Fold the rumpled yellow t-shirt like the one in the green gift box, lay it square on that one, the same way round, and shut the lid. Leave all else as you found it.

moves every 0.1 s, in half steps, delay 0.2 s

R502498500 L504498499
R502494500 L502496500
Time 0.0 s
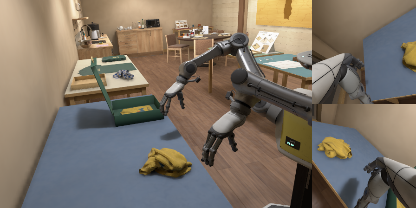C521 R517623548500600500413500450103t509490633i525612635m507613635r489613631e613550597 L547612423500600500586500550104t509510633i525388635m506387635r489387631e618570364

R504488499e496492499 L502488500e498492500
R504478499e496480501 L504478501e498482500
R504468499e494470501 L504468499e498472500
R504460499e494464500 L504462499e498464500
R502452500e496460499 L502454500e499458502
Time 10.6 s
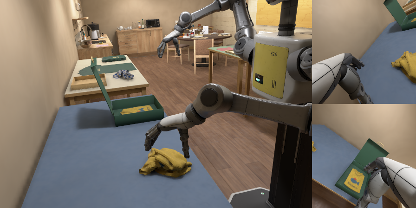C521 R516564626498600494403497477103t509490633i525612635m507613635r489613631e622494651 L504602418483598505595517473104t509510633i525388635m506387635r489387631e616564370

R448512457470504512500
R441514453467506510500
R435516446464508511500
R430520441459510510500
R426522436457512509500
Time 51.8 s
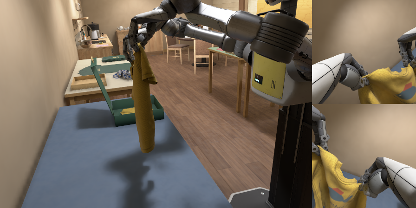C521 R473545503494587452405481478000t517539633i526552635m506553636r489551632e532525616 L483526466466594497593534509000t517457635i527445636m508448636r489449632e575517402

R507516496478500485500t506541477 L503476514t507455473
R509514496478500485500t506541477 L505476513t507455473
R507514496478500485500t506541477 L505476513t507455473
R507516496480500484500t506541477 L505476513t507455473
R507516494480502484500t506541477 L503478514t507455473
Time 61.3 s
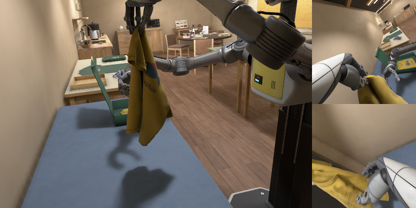C521 R473572505559505419420520443060t512513634i525589636m506589636r489589632e533580615 L483514473476594524567534434000t517457635i527445636m508447636r489449632e573521401

Lt507454473
Lt507454473
Lt507454473
R502498501 Lt507454473
R500498502 Lt507454473
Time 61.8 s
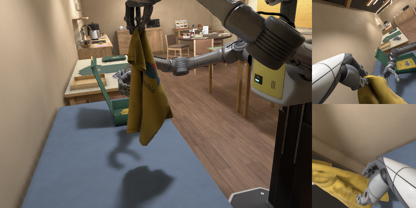C521 R473572505559505419420520443060t512513634i525589636m506589636r489589632e533580615 L483514473476594524567534434000t517457635i527445636m508447636r489449632e573521401

Lt507454473
Lt507454473
Lt507454473
Lt507454473
Rt500503500i500499500m500498500r500499500 Lt507454473
R503498495500498500500t501506500i500496500m500495500r500495500 Lt507454473
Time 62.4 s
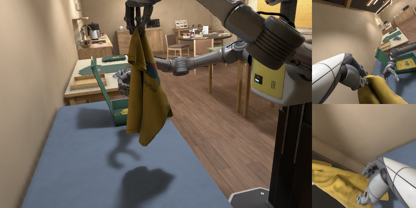C521 R472572505559505419420520443060t512513634i525589636m506589636r489589632e533580615 L483514474476594524567534434000t517457635i527445636m508447636r489449632e573521401

R504498491500496500500t501506500i500492500m500495500 Lt507454473
R507498486500492500500t501505500i500495500m500495500r500495500 Lt507454473
R508496482500490502500t501504500i500495500m500494500r500495500 Lt507454473
R509496477500488502500i500496500r500495500e483492463 Lt507454473
R510498473500484500500t500499500i500499500m500499500 Lt507454473
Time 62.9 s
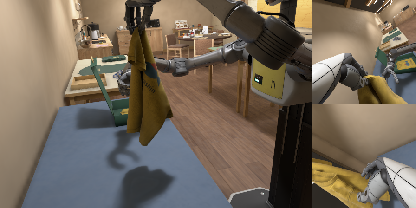C521 R473572502564505423424520438045t514520634i525581636m506581636r489582632e531580611 L483514473476594524567534435000t517457635i527445636m508447636r489449632e573521401

R512498472500484500500t500506499i500495499m500498499 Lt507454473
R514498474500484500500t500499500i500499500m500499500 Lt507454473
R515498476500484502500t500501500i500498500 Lt507454473
R515498476500486502500t500507499i500496499m500497499 Lt507454473
R515498476500488500500t500501500i500501500m501500500 Lt507454473
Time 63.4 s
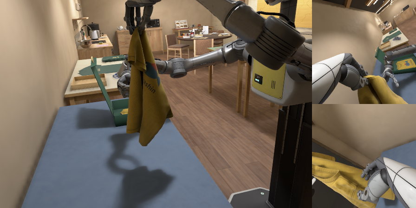C521 R477572495575505434434520427040t514522634i525578636m506579636r489579632e527579601 L483514473476594524567534434000t517457635i527445636m508447636r489449632e573521401

R517498475500490500500 Lt507454473
R521500476 Lt507454473
R524500480i500501500m500501500 Lt507454473
R525498484 Lt507454473
R525500485500500500500 Lt507454473
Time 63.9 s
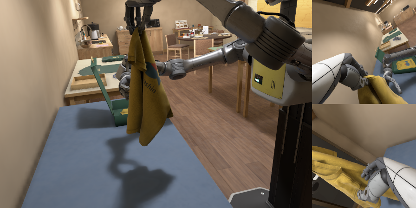C521 R481573489579505438439520424039t514523634i525579635m507579635r489579632e526580595 L483514473476594524567534435000t517457635i527445636m508447636r489449632e573521401

R526500487 L502498500t507454473
R524498488 Lt507454473
R518498491 Lt507454473
R513500495 Lt507454473
Lt507454473
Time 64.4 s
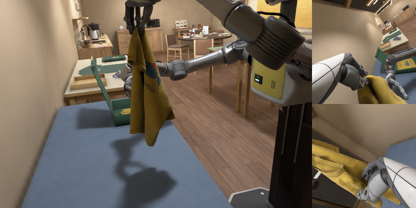C521 R487573486579505438439520423040t514523634i525579635m507579635r489579632e527581597 L483514473476594524567534435000t517457635i527445636m508447636r489449632e573521401

Lt507454473
Lt507454473
Lt507454473
Lt507454473
Lt507454473
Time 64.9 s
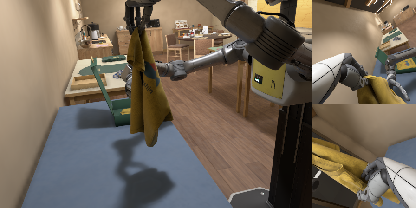C521 R487573486579505438439520423040t514523634i525579635m507579635r489579632e527582597 L483514473476594524567534435000t517457635i527445636m508447636r489449632e573521401

Lt507454473
Lt507454473
Lt507454473
Lt507454473
Lt507454473
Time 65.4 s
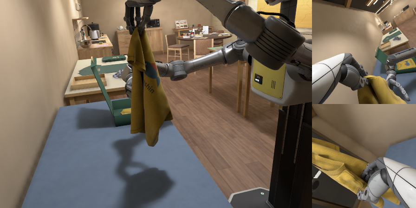C521 R487573486579505438439520423040t514523634i525579635m507579635r489579632e527582597 L483514473476594524567534435000t517457635i527445636m508447636r489449632e573521401

Lt507454473
Rr500499500 Lt507454473
R506498500t500503500i500497500m500496500r500495500 Lt507454473
R512498499t501504500i500495500m500495500r500494500 Lt507454473
R518500500m500495500r500494500 Lt507454473
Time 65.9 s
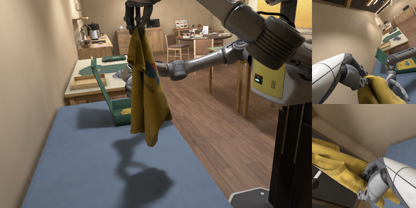C521 R487573486579505438439520423037t514524634i525577635m507577635r489577632e527582597 L483514473476594524567534435000t517457635i527445636m508447636r489449632e573521401

R523500500t500503500i500495500m500495500r500494500e500498506 Lt507454473
R521500501t500503500i500495500m500495500r500494500 Lt507454473
R518498500i500495500m500495500r500494500 Lt507454473
R514500499t500503500i500495500m500495500r500494500 Lt507454473
Rt500503500i500495500m500495500r500494500 Lt507454473
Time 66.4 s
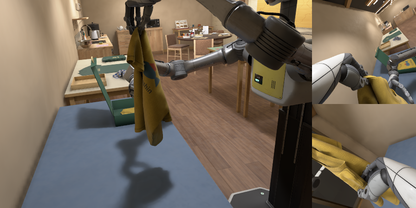C521 R492574486579505438439520423025t515528634i525570635m507570635r489568632e528582600 L483514473476594524567534435000t517457635i527445636m508447636r489449632e573521401

Rt500503500i500495500m500495500r500494500 Lt507454473
Rt501504500i500495500m500495500r500494500 Lt507454473
Ri500495500m500495500r500494500 Lt507454473
Rt501504500i500495500m500495500r500494500 Lt507454473
Rt501504501i500495500m500495500r500494499 Lt507454473
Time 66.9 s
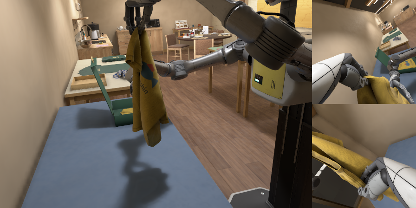C521 R492574485579505438439520423012t516533634i525562636m507562635r489558632e528582601 L483514473476594524567534435000t517457635i527445636m508447636r489449632e573521401

Ri500495500m500495500r500494499 Lt507454473
Rt501504500i500494500m500495500 Lt507454473
Rt501506500i500494500m500495500 Lt507454473
Rt501507500i500494499m500494500 Lt507454473
Lt507454473
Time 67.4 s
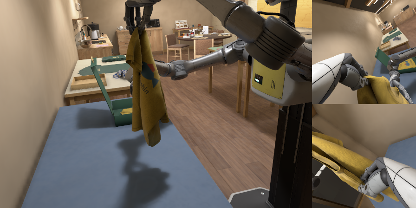C521 R492574485579505438439520423001t516538635i525555636m507555636r489551631e528582601 L483514473476594524567534435000t517457635i527445636m508447636r489449632e573521401

Rt501504499i500498499m500498499 Lt507454473
Rt503524492i496488495m499492496 Lt507454473
Rt505539481i493479490m498487492 Lt507454473
Rt507548472i492473485m498483490 Lt507454473
Rt507548472 Lt507454473
